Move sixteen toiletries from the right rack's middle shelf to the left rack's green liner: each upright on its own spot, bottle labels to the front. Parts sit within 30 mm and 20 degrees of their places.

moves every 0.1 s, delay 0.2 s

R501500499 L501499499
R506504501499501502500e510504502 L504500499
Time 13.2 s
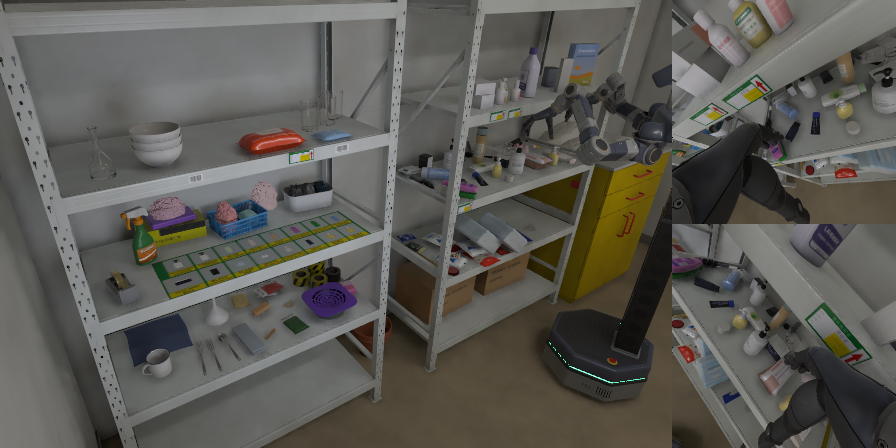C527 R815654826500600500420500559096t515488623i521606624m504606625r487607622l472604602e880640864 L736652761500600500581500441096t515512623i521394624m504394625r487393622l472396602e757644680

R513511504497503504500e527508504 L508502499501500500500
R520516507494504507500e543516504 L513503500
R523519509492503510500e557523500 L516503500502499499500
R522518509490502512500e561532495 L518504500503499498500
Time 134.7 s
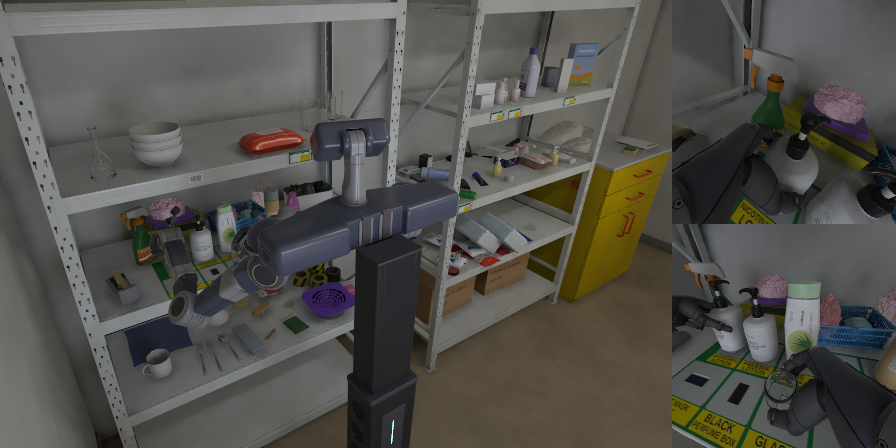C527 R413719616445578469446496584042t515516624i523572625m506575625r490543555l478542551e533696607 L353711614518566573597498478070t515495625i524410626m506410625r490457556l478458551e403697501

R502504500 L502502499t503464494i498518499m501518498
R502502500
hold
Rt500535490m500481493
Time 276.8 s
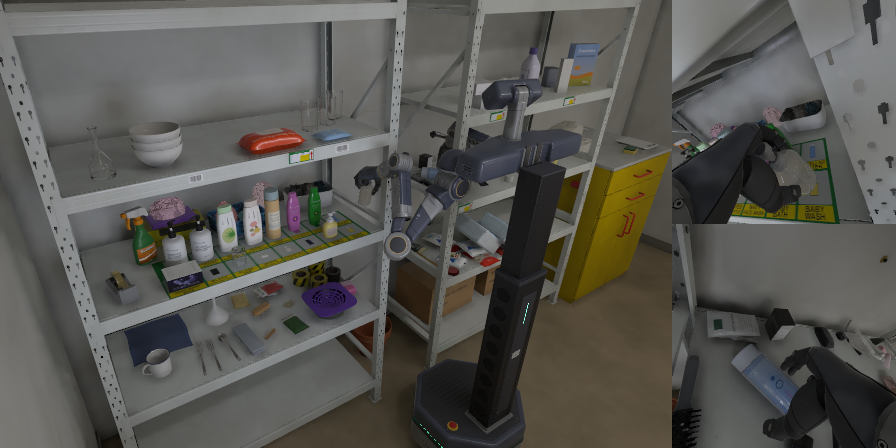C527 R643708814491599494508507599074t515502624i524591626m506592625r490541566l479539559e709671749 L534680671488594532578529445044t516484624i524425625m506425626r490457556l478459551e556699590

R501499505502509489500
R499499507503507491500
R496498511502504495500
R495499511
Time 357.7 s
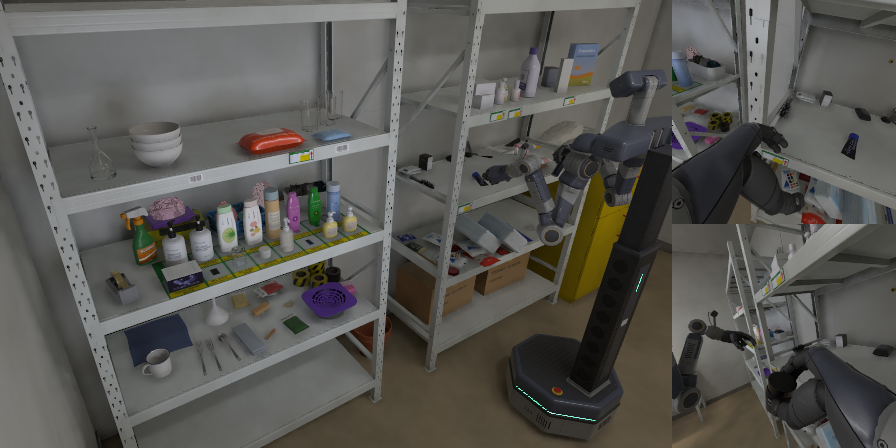C527 R782691778450552431414462534022t515528624i523565625m506566625r490543556l478541551e843724749 L685692727528570566592500461068t516495624i524412626m506412626r490459565l479461560e725726664

B537460502
B540456503
L500500499 B541455503
B541455502
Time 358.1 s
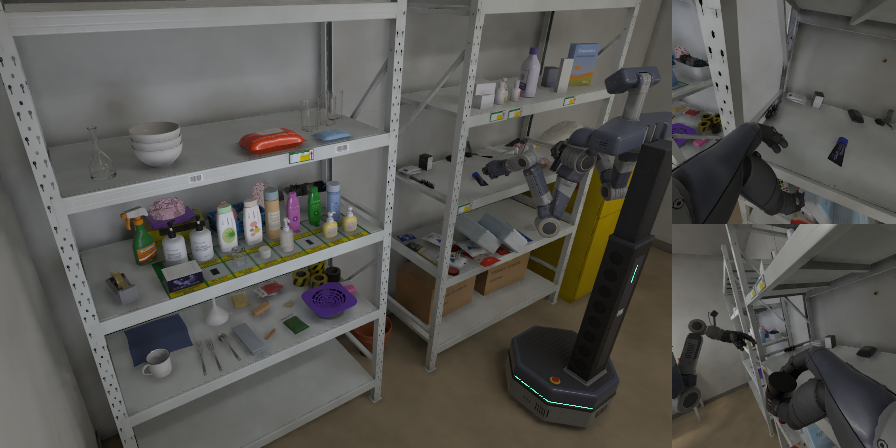C527 R787692798450551430414462534022t515528624i523565625m506566625r490543556l478541551e848724768 L691692747527570565592500462068t516495624i524412626m506412626r490459565l479461560e730726683

B539458502
B535463502
B529469502
B522476501
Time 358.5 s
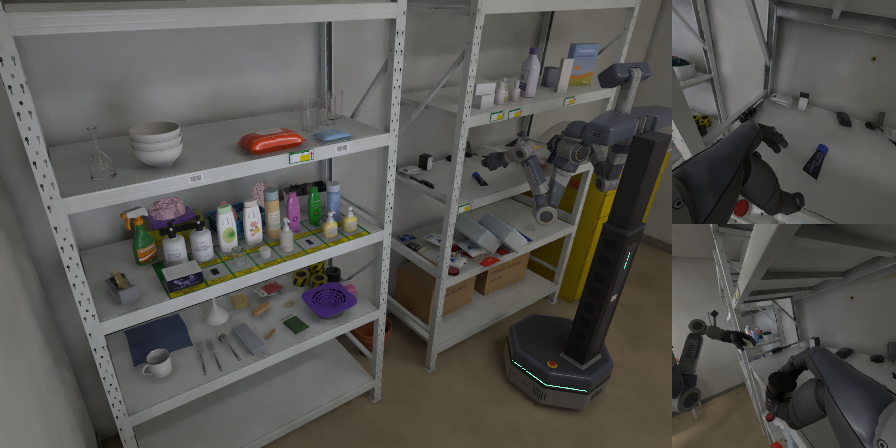C527 R793692825451551430414462533022t515528624i523565625m506566625r490543556l478541551e854724795 L698692773527571566593500462068t516495624i524412626m506412626r490459565l479461560e737726708

B513485501
B505494501
hold
hold
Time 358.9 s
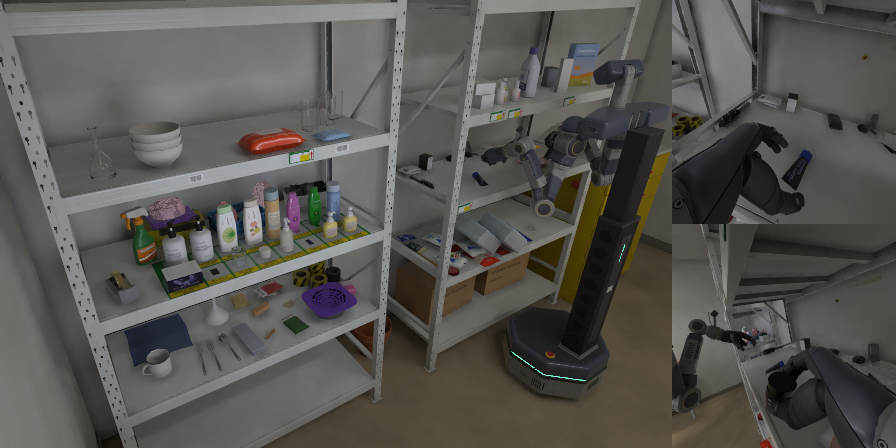C527 R797692839451551429414462533022t515528624i523565625m506566625r490543556l478541551e858724809 L701692787526571565593500463068t516495624i524412626m506412626r490459565l479461560e742726722

hold
hold
hold
hold
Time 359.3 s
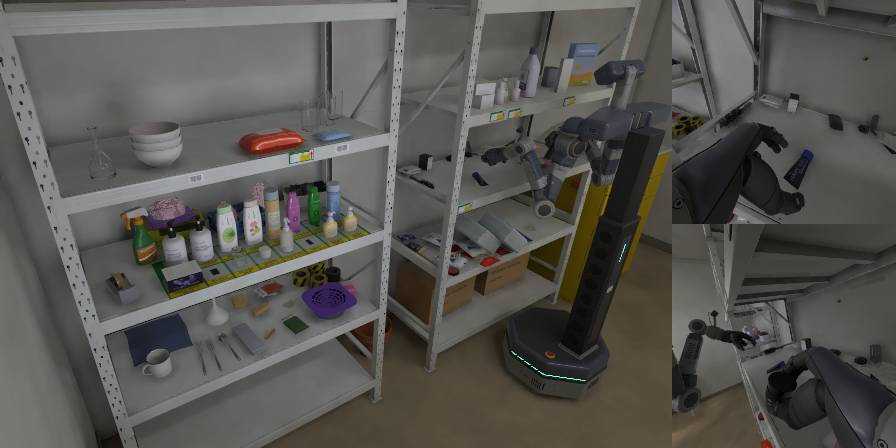C527 R796692838451552430413462532022t515528624i523565625m506566625r490543556l478541551e858724809 L701692785526570566593500463068t516495624i524412626m506412626r490459565l479461560e741726722

hold
hold
hold
L493502506501498500500t500499500
